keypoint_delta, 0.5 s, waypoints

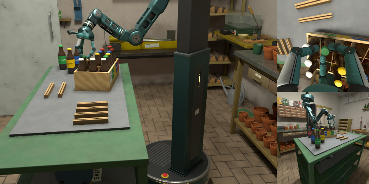R -313 372 1548, -14 97 -22, 49 26 84, 31, tips 0 -20 150, 23 13 152, -21 12 152. Base. Camera 1422, 0 36 93, 100 1 0

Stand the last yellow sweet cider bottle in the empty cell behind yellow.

R473451551488498501503501502t500495501i499500500m499501500 B500500500
